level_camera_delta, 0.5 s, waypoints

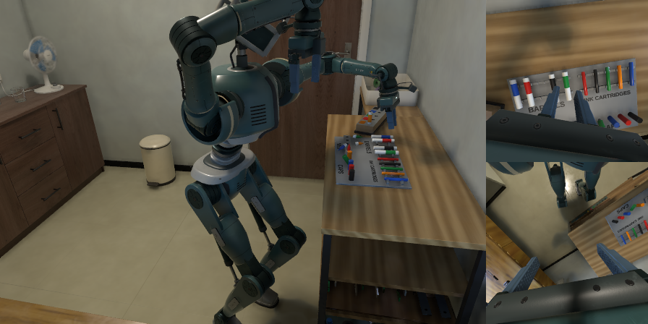R 153 247 929, 0 100 0, 58 0 82, 110. L 571 540 1331, 19 97 -13, -56 0 -83, 29. Base. Camera 1486, -2 45 89, 100 5 0

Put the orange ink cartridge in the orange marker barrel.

R500501500500500500500 L500500360525467550500 B500500500
